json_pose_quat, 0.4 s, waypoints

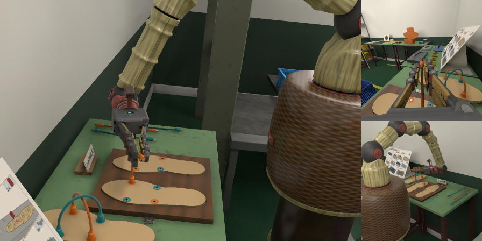R 585 246 158, -27 95 -13, 96 27 1, 12. Camera 537 1000 589, -5 -91 -41, -100 1 9
{"arm": {"position": [0.585, 0.246, 0.158], "rotation": [0.524, -0.452, -0.601, -0.400], "gripper": 0.012}}

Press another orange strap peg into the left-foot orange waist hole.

{"arm": {"position": [0.578, 0.243, 0.144], "rotation": [0.393, -0.488, -0.733, -0.266], "gripper": 0.000}}
